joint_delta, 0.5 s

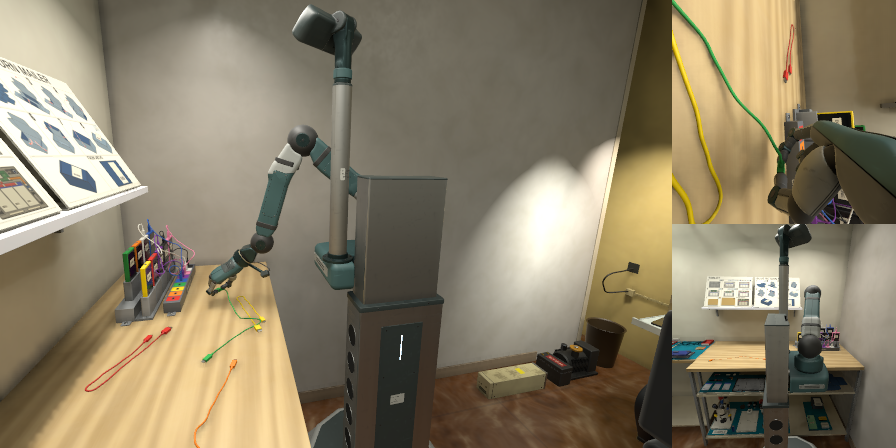R joints -78 41 123 -34 -51, 190 525 38, 53 26 -81, -44 90 0, 3, tips 17 33 107, 25 58 108, 7 45 64. Torso joints 649. Base. Camera -939 441 501, 94 -28 -20, -28 -96 3

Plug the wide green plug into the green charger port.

R500315540632480497t502512493i496489493m500500500 B500500500
